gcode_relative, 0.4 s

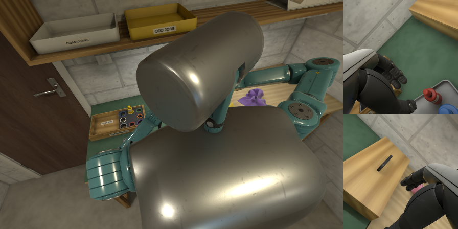R 430 -240 1004, 0 0 -100, 100 0 0, 96, tips 15 -12 123, 21 106 124, 4 106 125. L 427 88 921, 1 0 -100, -100 0 -1, 32, tips 15 -23 124, 21 -70 126, 4 -71 125. Base. Camera -124 124 1609, 65 -14 -75, -27 -96 -6

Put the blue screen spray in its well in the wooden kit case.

T2 G91 G1 X-44.5 Y-27.2 Z-13.8 A-0.1 B0.2 C0.0 S32.3
